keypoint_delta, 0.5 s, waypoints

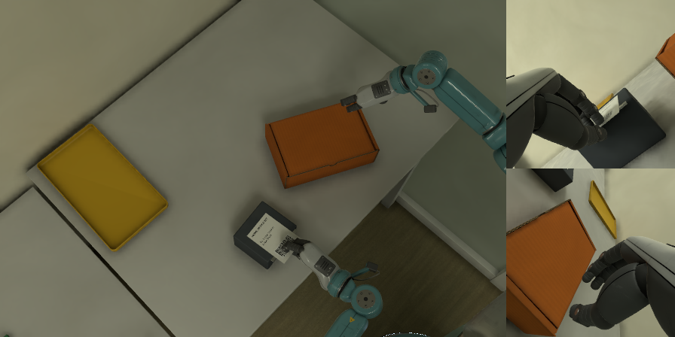R 259 1260 734, -17 93 33, -94 -6 -33, 34, tips 15 22 124, 21 71 125, 4 72 125. L 85 1336 375, -53 74 42, 58 67 -46, 4, tips 15 -35 125, 21 -52 124, 4 -55 126. Base. Camera 2180, -1 92 40, 100 1 0

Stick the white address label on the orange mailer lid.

R500500500495500499503501502t500500500m500500500 L513455485499496506505502503t501489496i499506498m501506498 B500500500
